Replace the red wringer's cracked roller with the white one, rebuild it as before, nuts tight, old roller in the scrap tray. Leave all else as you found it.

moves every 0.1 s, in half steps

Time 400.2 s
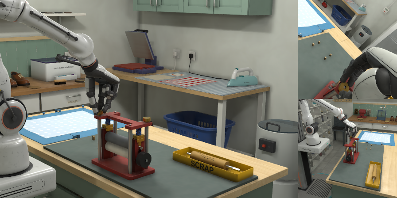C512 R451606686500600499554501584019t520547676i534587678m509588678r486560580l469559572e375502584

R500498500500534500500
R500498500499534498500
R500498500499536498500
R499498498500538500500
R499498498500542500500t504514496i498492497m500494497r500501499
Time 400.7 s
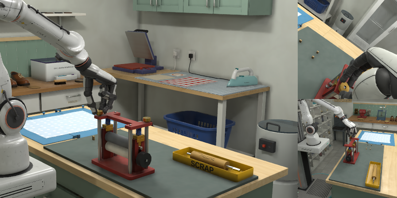C512 R451606686500600500578500562019t520547676i534586678m509588678r486560580l469559572e376502582

R500500500498548501500
R500500500498558501500
R499500498498570501500
R499500498498580501500
R500500500498592501500
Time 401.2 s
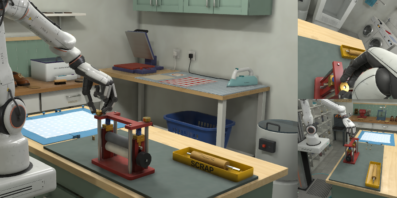C512 R451606686500600501600500508019t521547676i534587678m509588677r486561579l469559572e383501590

R500500500498600501500
R500502500496606501500
R501502498496606501500
R501502498497606503500
R501502498499606502500
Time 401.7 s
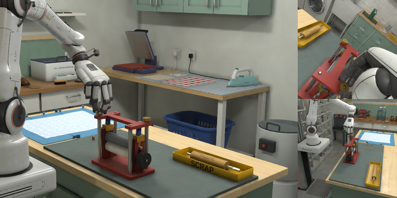C512 R451605687501600501564500424019t521547676i534587678m509587677r486561579l469559572e394503618

R501502496499606502500
R501502496499606504500
R501502496499604504500
R501502496499606504500
R499502496501604504500
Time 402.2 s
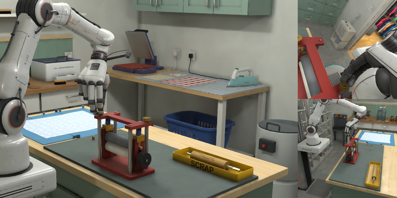C512 R452605687502600499472500404019t521547676i534586678m509587677r486561579l469559572e407511634

R499502496503606503500
R501500496503606503500
R501500496503600503500
R499500496503582503500
R499500496505558503500
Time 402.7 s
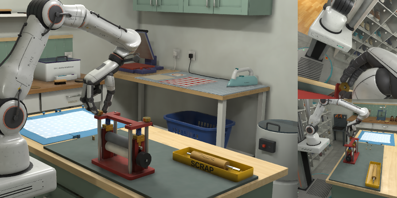C512 R452606687502600498407501462019t520547676i534586678m509587677r486561579l469559572e416512630

R499500498505530503500
hold
hold
R498500499502496501500t502509497i499495498m500496498
R498500499501490502500t500502500i500499500m500499500
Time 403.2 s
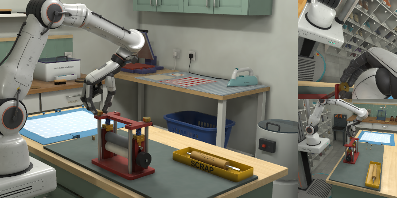C512 R452606687501600499404500474019t521547676i534587678m509587677r486561579l469559572e416511628

R498500499500480500500t500499500i500501500m500501500
R499500498500468500500t500499500i500502500m500502500
R498500499500450500500t500499500i500502500m500503500
R498500499500434500500t500498500i500502500m500503500
R498498499500414500500t500493500i500506500m500507500r500499502l500499502
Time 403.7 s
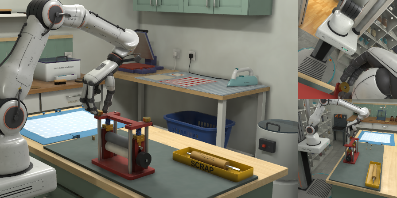C512 R452606687501600500420501440025t521544677i534589678m509591677r486561579l469559572e414513632

R496498499498398501500t500492500m500505500r500495505l501496504
R496496499498390499500t500495500m500503501r500497508l500499506
R496496499498390499500i499502500r500499505l501499504
R497496497498388499500r500500503l500501505
R497496497498392499500r500500503
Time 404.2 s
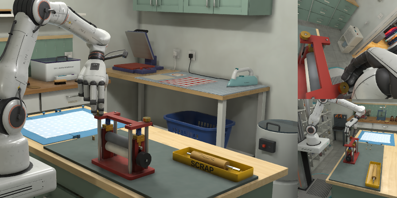C512 R452605687500600500507500400038t521537676i534595678m509596678r486557587l469557579e403509631

R497496497499390498500l500500502
R497496497500392500500r500500503l501500502
R499496496500392500500r500500503
R499496496502392499500r500500503l501500502
R497496497502392499500r500500503l500499501
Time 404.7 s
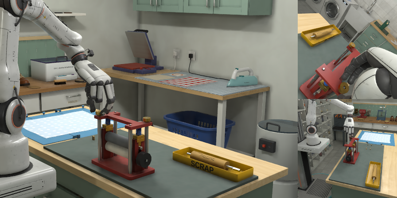C512 R452605687499600499589500454038t521537676i533596678m509596678r486557592l469557583e390501608

R497496497501396498500l500499501
R499496496503404497500
R499496496504416499500l501499501
R501496496502424499500
R501498498502438499500
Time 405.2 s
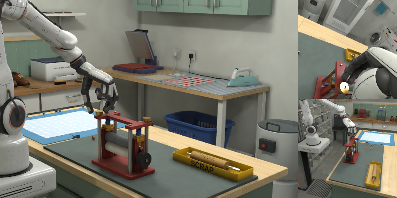C512 R451605686500600498593501537038t521537676i533596678m509596678r486557594l470556584e380501585

R501498498504446501500
R501498498504454501500
R501496498504460499500
R501496498502464499500
R501496498502466501500
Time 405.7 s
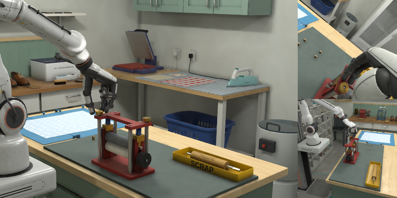C512 R451605686501600498569501573038t521537676i533596678m509596678r486557594l470555585e375502582

R504498499502468501500
R504500499502466499500
R502498499502466499500
R501498498501464502500
R501498498501462502500
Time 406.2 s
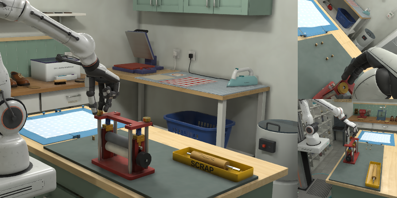C512 R451605686501600499541501591038t521537676i533596678m509596678r486557594l470555585e375502586

R502500499501458502500
R502500499501454502500
R502500499501446502500
R502500499501438502500
R502500499501432502500
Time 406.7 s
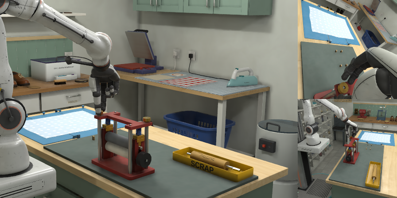C512 R451605686501600499495501600038t521537676i533596678m509596678r486557594l470555585e383501595

R501502498501422502500
R501502498499412502500
R502504499497402503500
R500504500497396503500
R500504500497410503500
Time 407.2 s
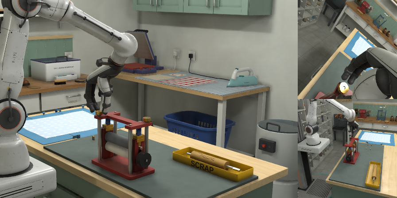C512 R451605686502600501422501562038t521537676i533596678m509596678r486557594l470555585e404503610

R499502498497432503500
R499500498497462503500
R499500496
R499500496496498501500
hold
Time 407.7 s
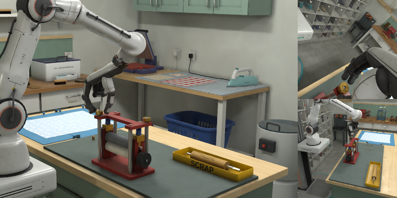C512 R451606686500600500406500533038t521537676i533596678m509596678r486557594l470555585e411506617

Rt500501500i500499500m500498500
Rt500507500i500494500m500492500
Rt500512500i500489500m500488500
Rt500511500i500489500m500489500
Rt500503500i500495500m500499499
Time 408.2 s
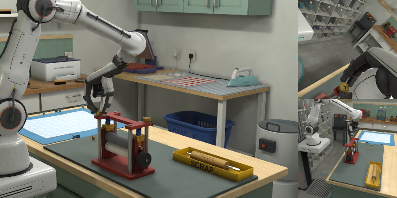C512 R451605686500600499406500533021t521544677i534587678m509587679r486557594l470555585e411506618

Rt501503499i500500499m500497498
Rt501510497i499497499m500494497r500501497l500500498
Rt502515495i499494497m499490496r500500496l501500496
Ri499493498r500500496l501501496
R499498496500510500500t501515496i499493498m500490497r500500496l501501496
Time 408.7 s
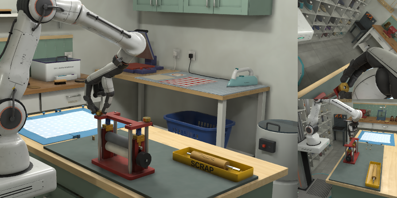C512 R452606686500600499406501534019t521546676i534586678m508586678r486557590l470556581e411506618

R499498496500522500500r500500496l501501496
R499498496502538499500t501516496m500491497r500501496
R499498496502556499500t502517495i498492498m499490496r500501496l500501497
R499498496502576499500r499501496l500501497
R499498496502594499500t503517495r499501496l500501497
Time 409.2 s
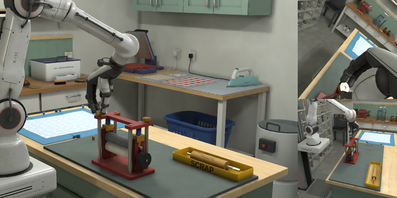C512 R451606686499600499435501576019t520546676i534586678m508586678r486558583l470558575e403503610

R501498496501598498500r499501497l500501497
R501496496501594498500
R499496496503582497500r500502498l500501498
R499496496503572497500
R499496498501564498500
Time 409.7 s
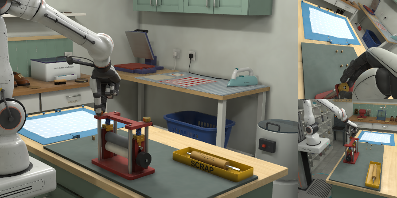C512 R451606686499600499508501600019t521547676i534586678m508587679r486560580l469559572e383501595

R499498498501558496500
R499498498501550496500
R499496498501544498500
R499496498499540498500
R499498498499536498500
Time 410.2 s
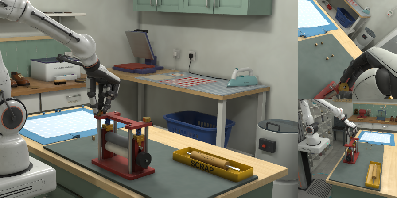C512 R451606686499600499549501587019t521547676i534586678m508586679r486560580l469559572e375502586

R499498498499534498500
R499498498499534498500
R499498498500534500500
R499498498500534500500
R499498498500536500500
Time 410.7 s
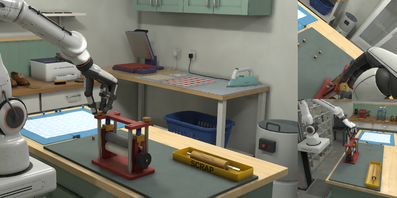C512 R451606686500600500574501567019t521547676i534586678m508586679r486560580l469559572e375502582

R499498498500540500500
R498498499498546501500
R498498499498552499500
R499500498498564499500t501515496i498491497r499501499
R499500498498574501500
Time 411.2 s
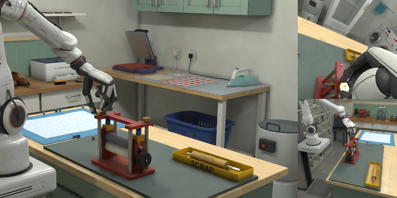C512 R451606686500600500597500522019t521547676i534587678m508586679r485561579l469559572e381501586

R499500498498588501500
R499500498498598501500
R500502500498604501500
R499502498496604501500
R499502498497604503500
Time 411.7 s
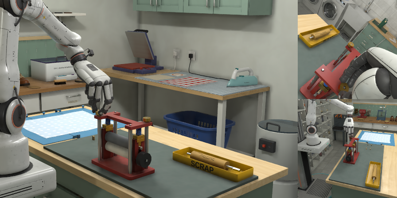C512 R452605687501600500576499435019t521546677i533586678m508586678r485561579l469559572e391502611

R499502498499604502500
R499502498499604502500
R499502498499602504500
R501502498499602504500
R501502496501604504500
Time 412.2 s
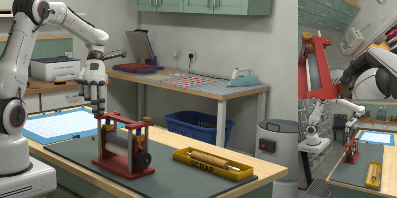C512 R452605687501600499489499401019t521546677i533586678m508586678r485561579l469559572e404509632

R499502496501604502500
R499502496501602502500
R501502498503602503500
R501500496505604503500
R501500496505586503500
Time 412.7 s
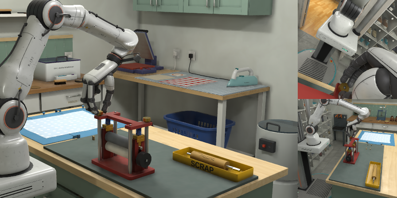C512 R452606687501600498412500452019t520546677i533586678m508586678r485561579l469559572e415513633

R501500498504566501500
R499500498504540501500
hold
R499500498502502501500
hold
Rt502514496i499493497m500493497
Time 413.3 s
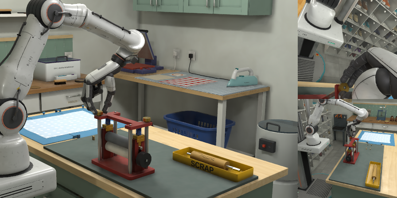C512 R452606686500600499403500475019t520546677i533586678m508586678r485561579l469559572e416511628

R499500498502496499500t501506499i500497499m500497499
R499500498500492500500t500499500i500501500m500501500
R499498498500482500500
R499500498500470500500t500498500i499502500m500502500
R499500498500454500500t500498500i500502500m500502500
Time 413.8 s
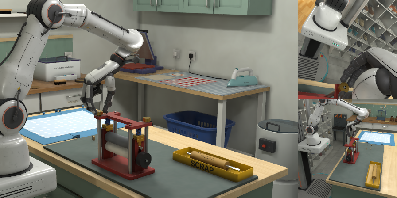C512 R452606687500600500408500462023t521544677i534588678m508588679r485561579l469559572e416512630

R499498498500438500500t500496500i500504500m500505500r500500501l500500501
R498498499500418500500t500492499i500507500m500509499r500499502l500499502
R498498499498400499500t500494500m501507499r500497509l501497507
R498498499498392499500t500497500m501503500r500498506l502496507
R495496497498392499500l501498507
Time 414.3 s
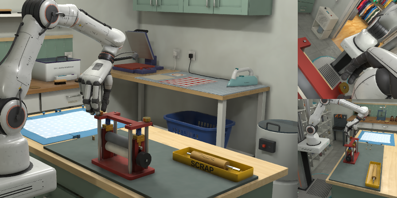C512 R452606687500600500462500407039t521536677i533596678m509597678r485558586l469556578e409512634

R497496497499390498500t501501500r501498505l501499505
R497496497499390498500l500501504
R499496498499390498500r500499504l501500503
R499496498499392498500r500500502
R499496496499390498500r500501502
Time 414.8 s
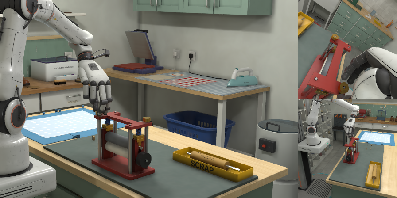C512 R452605687499600499560500420038t521537677i533596678m509596678r486556592l470555584e395504620

R498496494501392498500r500501502
R497496497502394499500
R499496496504398499500
R499496496504406499500
R499496496504412499500
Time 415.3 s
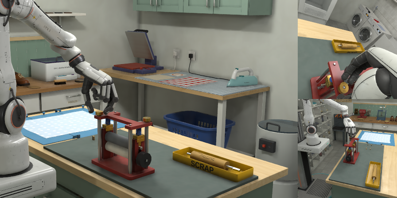C512 R451605686499600498600501505038t521537677i533596678m509596678r486557594l470555584e384501592

R499496498504422499500
R501496498504436499500
R501496498504444499500
R501498498504454499500
R503498497504462499500
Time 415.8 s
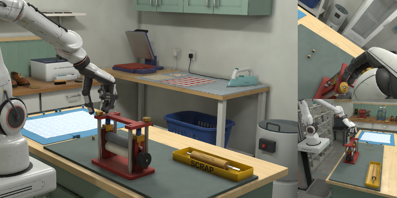C512 R451605686500600498579501561038t521537677i533596678m509596678r486557594l470555584e377502582

R503498497502464501500
R501496498502466501500
R502496499502466501500
R504498499502466499500
R504500499502468501500
